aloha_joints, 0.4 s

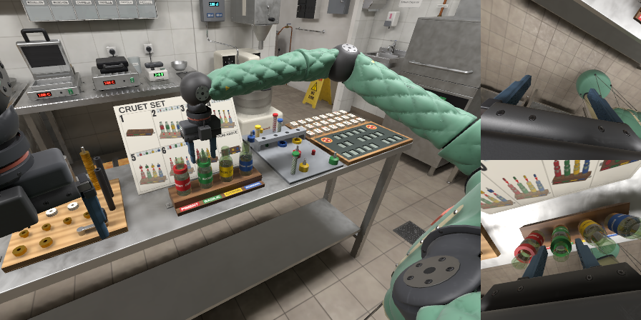R joints 111 2 -97 84 -69 86 -89, 714 262 998, 0 0 -100, -21 -98 0, 55. L joints 36 121 -19 115 121 -97 12, 440 647 1143, 0 0 -100, 0 -100 0, 110. Torso joints 494. Base. Camera 142 589 1402, 65 -54 -54, -64 -77 0
[0.628, 2.106, -0.336, 2.008, 2.108, -1.688, 0.214, 1.00, 1.931, 0.043, -1.695, 1.462, -1.205, 1.500, -1.547, 0.50, 0.494, 0.000, 0.000, 0.000]

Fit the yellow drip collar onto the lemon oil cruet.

[0.626, 2.107, -0.333, 2.008, 2.109, -1.688, 0.216, 1.00, 1.988, 0.127, -1.669, 1.524, -1.191, 1.545, -1.545, 0.47, 0.494, 0.000, 0.000, 0.000]
